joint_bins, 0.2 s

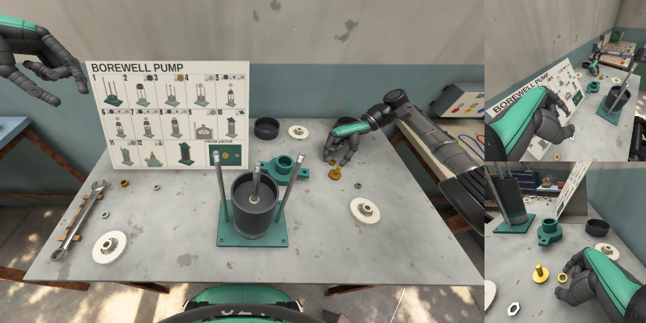R joints 62 36 -45 39 100 -101 -62, 504 -293 15, -51 19 -84, 35 94 0, 19, tips 15 23 124, 16 70 125, 6 43 74, -10 40 66, -21 39 60. L joints 68 85 -41 103 130 -81 -2, 405 287 309, -32 -44 -84, -82 58 1, 16, tips 15 -25 124, 16 -69 126, 6 -43 74, -10 -40 66, -22 -40 59. Torso joints 265. Base. Head 0 45. Camera 125 0 473, 63 0 -78, 0 -100 0

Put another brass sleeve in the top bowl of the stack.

128 128 128 127 128 128 128 48 128 130 128 128 127 128 128 128 128 128 128 128 128 128 128 128 128 128 128 128 128 128 42 128 128 128 128 128 128 128 128 128 128 128 128 128 128 128 128 128 128 128 128 128
